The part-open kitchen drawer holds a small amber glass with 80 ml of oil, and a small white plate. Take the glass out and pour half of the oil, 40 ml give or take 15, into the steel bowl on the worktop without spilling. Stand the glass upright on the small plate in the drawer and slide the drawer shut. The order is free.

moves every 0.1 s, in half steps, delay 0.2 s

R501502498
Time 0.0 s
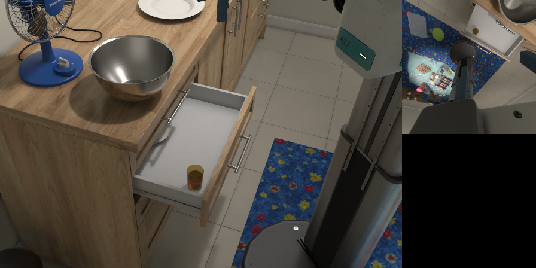C544 R517629479500600500457500590096e559555527

hold
R499506496498502499500
R494512492492502499500
R488518485487504500500
R483526483484508499500
R480532478477510498500
R479538476473514497500
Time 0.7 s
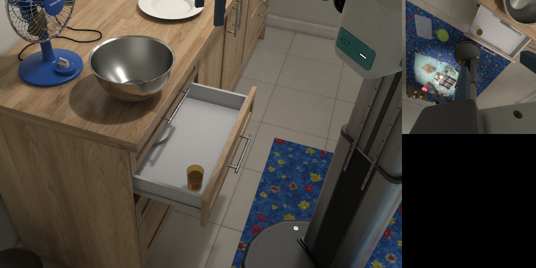C544 R515632477501600493459507591096e557557529

R475542474472518496500
R471548473468522495500
R469552472464526494500
R469558474462532493500
R469562479461538491500
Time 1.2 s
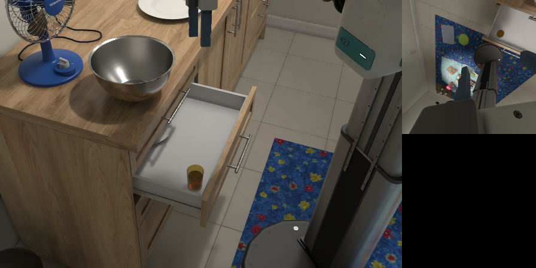C544 R508644471502594465476535591096e548571538

R467566484460542488500
R469570491462548487500
R472576501463554485500
R475582512465558484500
R481588525468562482500
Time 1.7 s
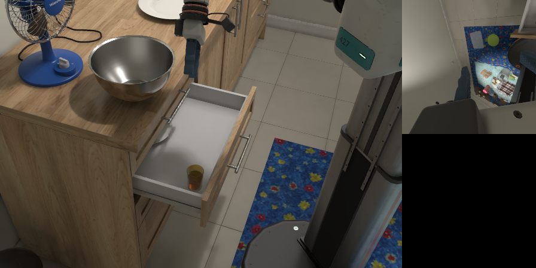C544 R499662467490574434515567572096e545598550

R488594534471564481500
R497596545473568480500
R506596557476572477500
R512590568472582471500
R511576584463600462500
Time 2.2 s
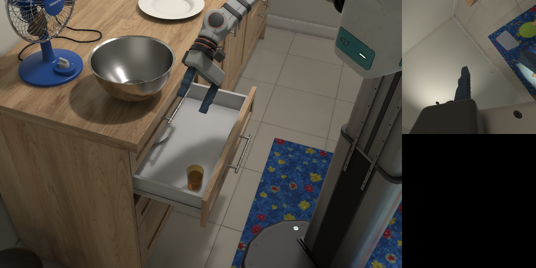C544 R496690479454556431564575519096e567634557

R507560600454612454500
R511552603455612453500
R521552596461600453500
R533552581469584455500
R545550565474572459500
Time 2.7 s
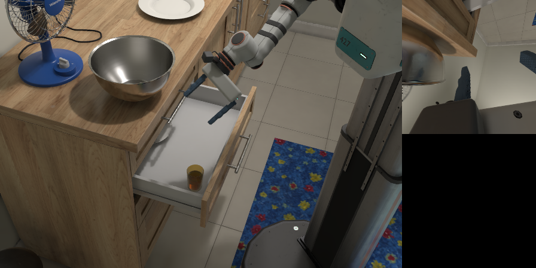C544 R499705502427561467563539432096e586643555

R551546549479560463500
R551540535484548467500
R546534525489538471500
R541526516493530477500
R531518509495520483500
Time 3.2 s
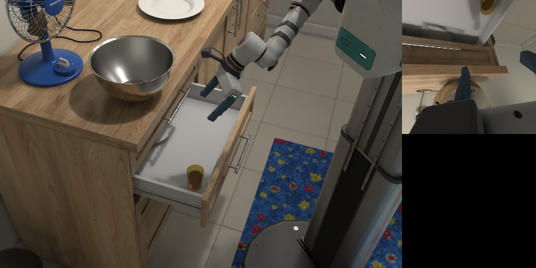C544 R512718518442581493519504402096e592642555

R518510504499510491500
R504504499499504497500
hold
R499502497
hold
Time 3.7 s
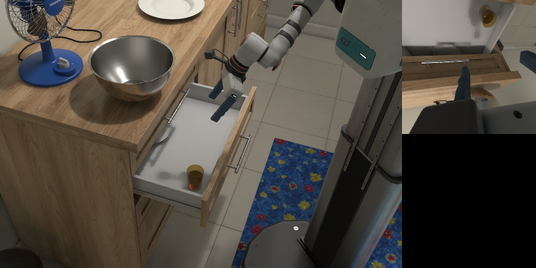C544 R518721520450587497505499400096e593641555

hold
hold
R499502496
hold
R499502496
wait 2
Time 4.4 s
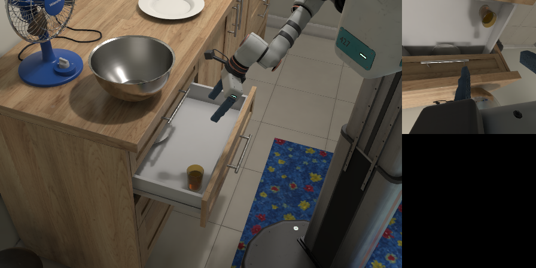C544 R517721520450587497505500400096e594642555

hold
R501506498
R501516498e501514498
R501528498e497524503
R501538498e499538502
R499548497e510552491
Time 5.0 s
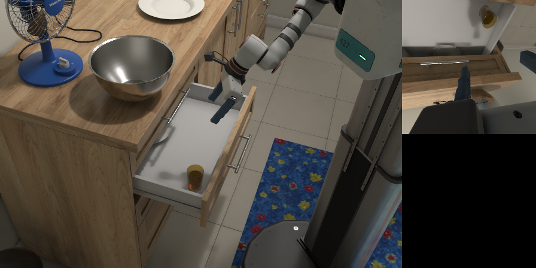C544 R517723520450587497505500400096e595644554

R501550498e510554489
R501544498e503544497
R501540498e499538502
R499540497e499538502
R501540498e500540500
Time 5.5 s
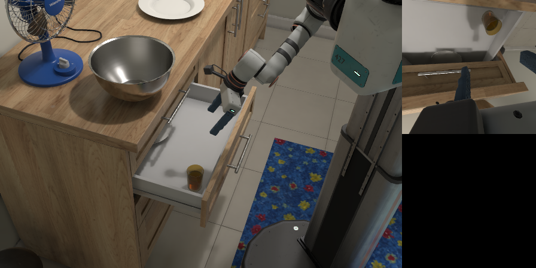C544 R517736520450587497505500400096e596657552

R501538498e497536501
R501536498e497536503
R501538498e497536501
R501538498e497536503
R499538497e497536501
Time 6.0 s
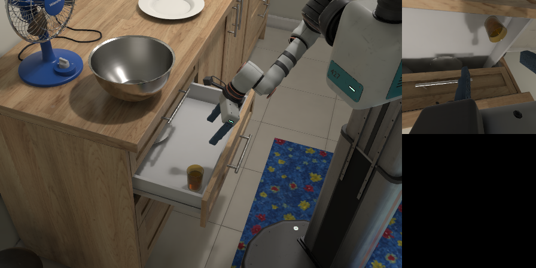C544 R517746520450587497505500400096e596667552

R499538497e497536501
R501536498e496532505
R501528498e487520514
R501516498e486506516
Re493500508
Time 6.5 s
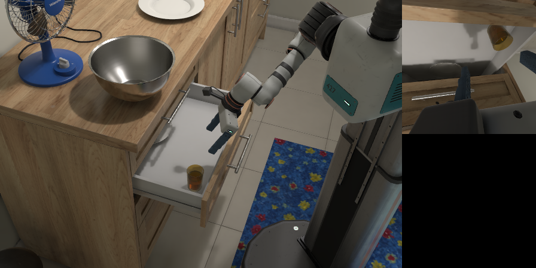C544 R517756520450587497505499400096e596677552

hold
hold
hold
R501502509499504496500
R502502518500508489500
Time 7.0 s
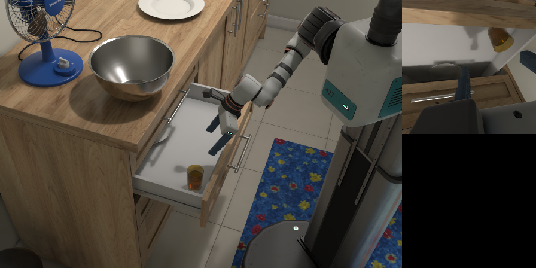C544 R517757520450587497505500400096e594678554

R505512523498512480500
R507524528498516474500
R509530524497520471500
R507534515498520470500
R507536509498520470500
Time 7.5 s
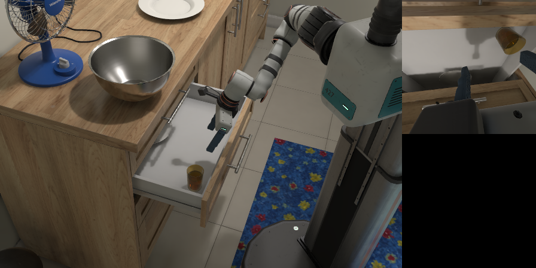C544 R519760526465594500494498400096e583670559

R509538505496520469500
R509542503496520469500
R508546501497518473500
R507556498498512482500
R512562496499506491500
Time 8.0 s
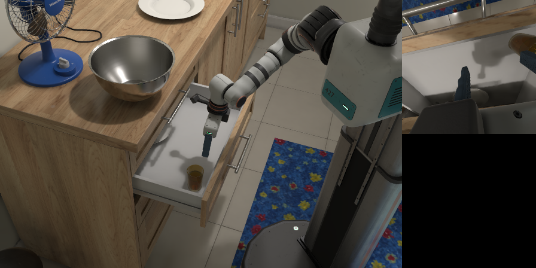C544 R521771528494600501474499403096e582685551

R525548490
R534528487
R538512488
R539504486
R548502483
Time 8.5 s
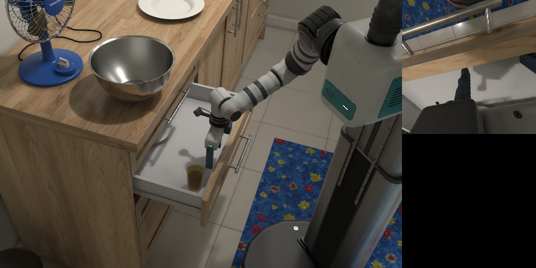C544 R527783526500600500470500404096e585697539

R565502478
R572502474
R575502473
R575502473
R575502473
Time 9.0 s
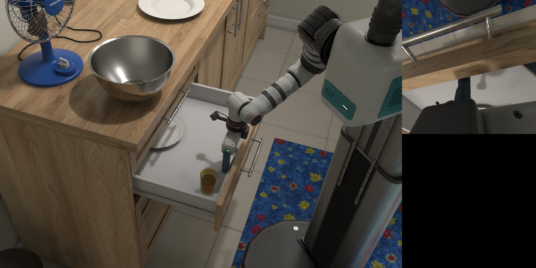C544 R542783521499600500469500405096e597695539

R575502473
R575502473
R570502476
R563502477
R546502484
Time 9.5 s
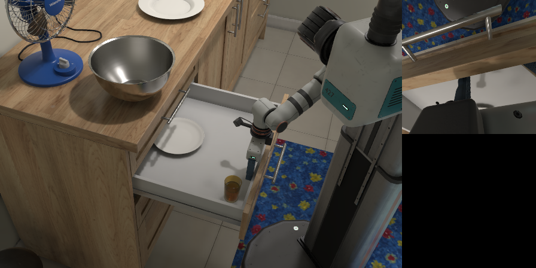C544 R561782514499600500469500405096e616693531

R529502491
R505496498499500496500
R489488500498500493500
R475472493495502485500
R468458482490506473497
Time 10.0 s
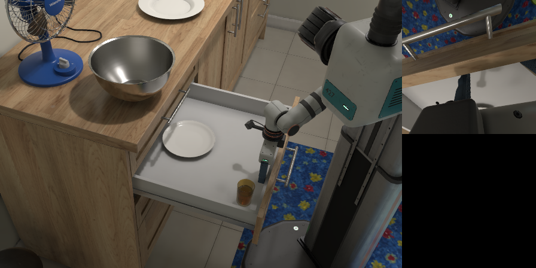C544 R569781512501600500469500405096e624690524

R462458468488508466500
R457468453488508466491
R448482444488508466500
R438494440487508466495
R436502442487508470500
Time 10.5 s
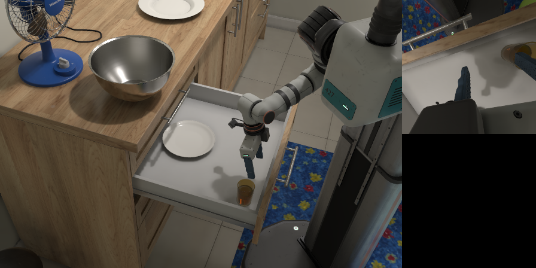C544 R559772504526596490464500407087e607696533

R444506449488508473500
R464510462490508480500
R483510477492506487500
R493506489496502494500
hold
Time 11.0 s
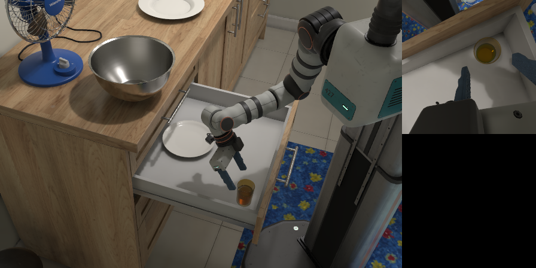C544 R546773491549584477457500410082e583707521

hold
hold
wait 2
R502502501
hold
hold
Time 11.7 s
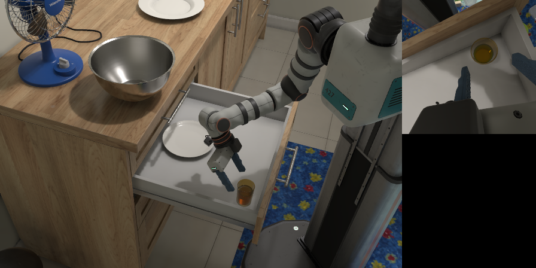C544 R545773490550583476457500410082e581707520

hold
R504508495500500500488
R508516490
R516526484
R521536482
R526544481
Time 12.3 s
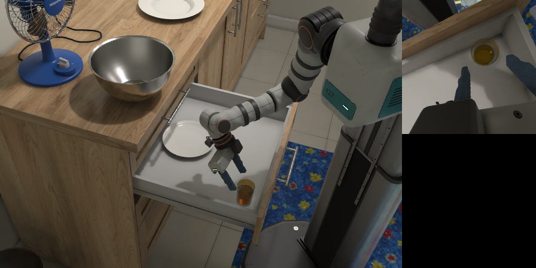C544 R546775490550583476457500410070e582708518

R527546482
R527546484
R522542484
R513530486
R506518489500500500473
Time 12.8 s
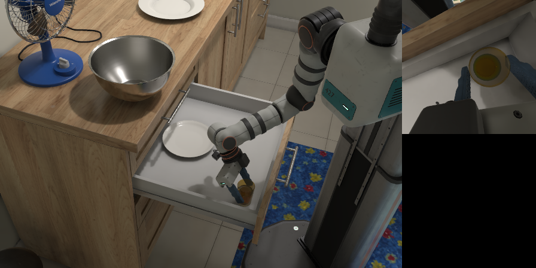C544 R553786485550583476457500410070e585710510

R503508492
R500504494
hold
R499502497
hold
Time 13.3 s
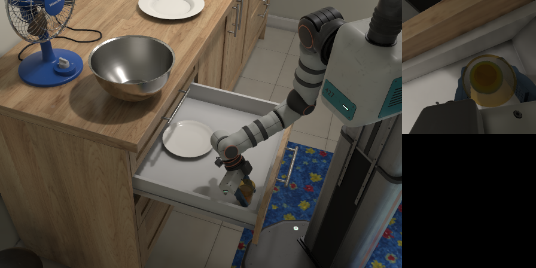C544 R555790482550583476457500410054e585710507

hold
hold
hold
R498490499
R496476499499502502500
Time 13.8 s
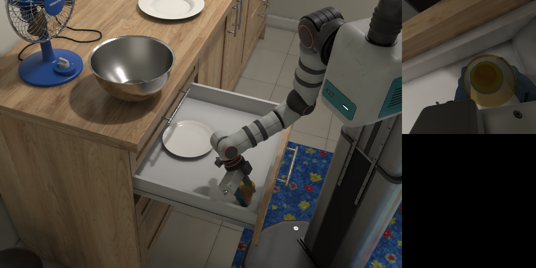C544 R555790482550583476457500410054e585710507

R490454499500506500500
R480432495500510500500
R470416494501514498500
R462406489501518498500
R454402486499520497500
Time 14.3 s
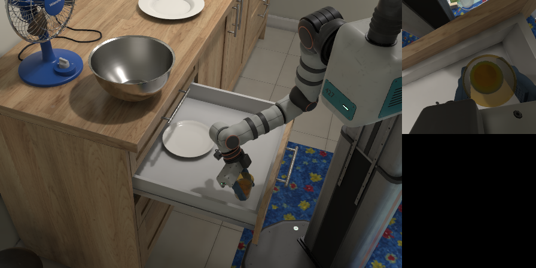C544 R552780482548584474453500412054e587710511

R451402483499520497500
R447406482501522498500
R443406482500524500500
R442406484498524499500
R442408484498524499500
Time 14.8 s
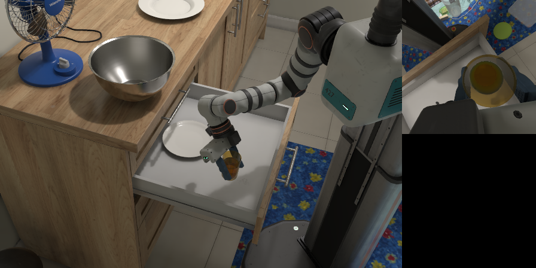C544 R539753479543584466437500422054e579705524

R439410485498526499500
R436412488500528500500
R435412492500530500500
R434412496498530499500
R434414500498530499500
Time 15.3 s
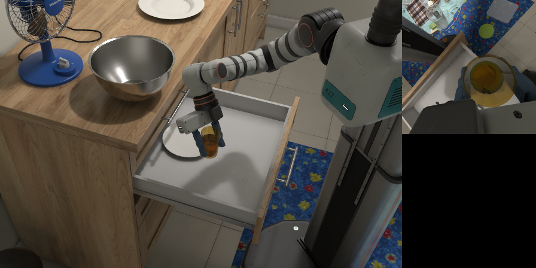C544 R522727475533583456420500440054e560692538

R431414503500532500500
R428418511500532500500
R428422519499534502500
R427426527499536502500
R428430536500536500500
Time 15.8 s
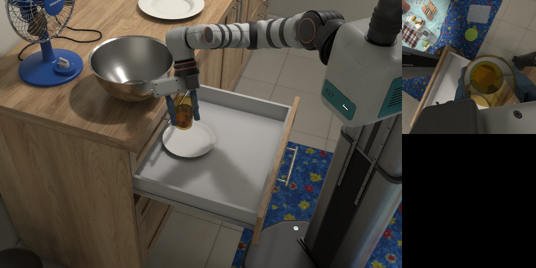C544 R503703476519583448406501467054e547676543

R427438545502536501500
R427446553502536501500
R429458564499534502500
R430468573501534503500
R433478583502534501500
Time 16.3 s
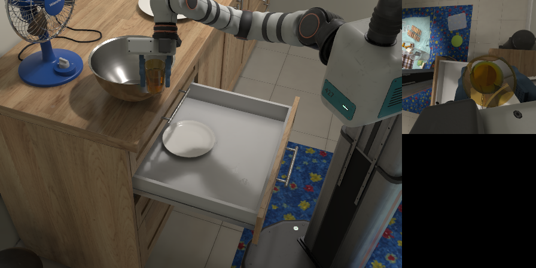C544 R480682490498583444400501505054e539667542

R437488588502534501500
R444498595502530501500
R453506598502526501500
R465510589504522501500
R476512574504516501500
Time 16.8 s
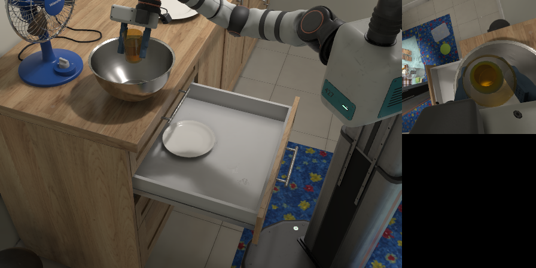C544 R464677512482583447406501533054e535663539

R486510552504510501500
R493508532502506501500
hold
R502504501
R503502499
